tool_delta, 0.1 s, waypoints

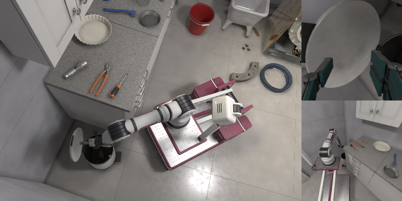R -313 1695 356, -67 73 11, 72 62 30, 61. Camera 2264, 8 92 38, 100 -9 0

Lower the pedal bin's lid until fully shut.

R530427474492492534495
